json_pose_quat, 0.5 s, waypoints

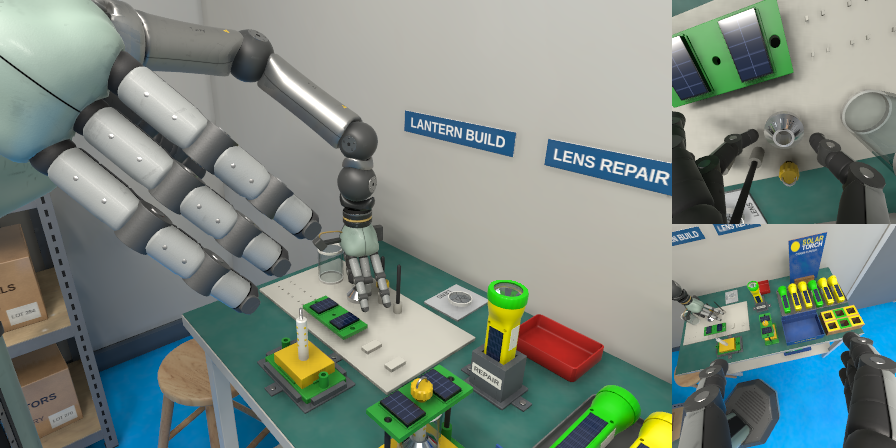R 457 -204 484, 53 43 -73, 60 -80 -3, 126, tips 0 -75 145, 23 74 147, 0 74 147, -23 74 147. L 474 443 38, 1 -1 -100, -43 90 -1, 58, tips 0 39 145, 23 -102 129, 0 -37 146, -23 -103 129. Base. Camera 569 -464 587, -14 90 -41, 99 14 -2
{"right": {"position": [0.457, -0.204, 0.484], "rotation": [0.131, -0.884, -0.290, -0.341], "gripper": 0.126, "thumb": [0.000, -0.075, 0.145], "index": [0.023, 0.074, 0.147], "middle": [0.000, 0.074, 0.147], "ring": [-0.023, 0.074, 0.147]}, "left": {"position": [0.474, 0.443, 0.038], "rotation": [0.003, -0.222, 0.975, -0.007], "gripper": 0.058, "thumb": [0.000, 0.039, 0.145], "index": [0.023, -0.102, 0.129], "middle": [0.000, -0.037, 0.146], "ring": [-0.023, -0.103, 0.129]}, "base": [0.000, 0.000, 0.000]}

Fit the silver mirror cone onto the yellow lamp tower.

{"left": {"position": [0.474, 0.443, 0.026], "gripper": 0.059, "index": [0.023, -0.103, 0.129]}}
